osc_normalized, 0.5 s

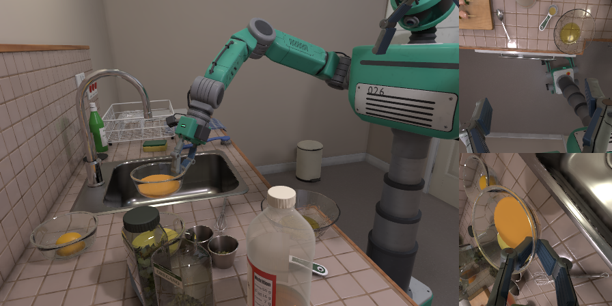R 736 -168 1026, 52 17 -84, -80 -26 -54, 6. L 486 252 1303, 0 0 -100, 0 -100 0, 116. Base. Camera 953 514 1327, -45 -82 -35, -87 49 -3

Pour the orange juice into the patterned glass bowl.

[-0.567, 0.399, 0.115, -0.008, 0.008, 0.218, 1.00, -0.001, -0.003, 0.001, 0.000, 0.000, 0.000, -1.00, 0.000, 0.000, 0.000]
